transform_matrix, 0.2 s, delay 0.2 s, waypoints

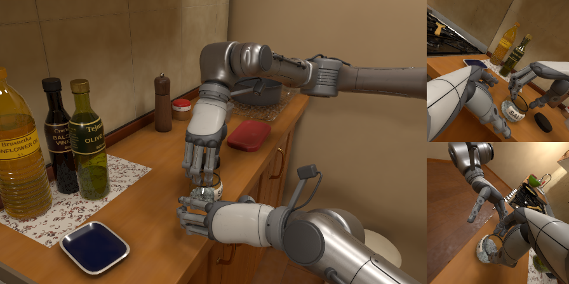R 644 -391 73, 0 0 -100, 59 81 0, 46, tips 13 18 134, 25 78 135, 7 82 135, -11 74 131. L 654 -321 53, -5 -91 -41, -100 6 0, 104, tips 9 10 133, 25 -112 135, 6 -113 135, -11 -113 131. Camera 832 134 429, -31 -84 -46, -95 32 5
right matrix: -0.807 0.591 0.001 0.644 0.591 0.807 -0.002 -0.391 -0.002 -0.001 -1.000 0.073; gripper: 0.046; thumb: 0.013 0.018 0.134; index: 0.025 0.078 0.135; middle: 0.007 0.082 0.135; ring: -0.011 0.074 0.131
left matrix: -0.025 -0.998 -0.054 0.654 -0.407 0.059 -0.911 -0.321 0.913 0.000 -0.408 0.053; gripper: 0.104; thumb: 0.009 0.010 0.133; index: 0.025 -0.112 0.135; middle: 0.006 -0.113 0.135; ring: -0.011 -0.113 0.131

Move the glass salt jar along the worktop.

right matrix: -0.806 0.592 -0.001 0.645 0.592 0.806 -0.001 -0.391 0.001 -0.002 -1.000 0.073; gripper: 0.048; thumb: 0.013 0.017 0.134; index: 0.025 0.080 0.136; middle: 0.007 0.083 0.135; ring: -0.012 0.076 0.131
left matrix: -0.025 -0.998 -0.053 0.654 -0.408 0.058 -0.911 -0.321 0.913 -0.001 -0.409 0.053
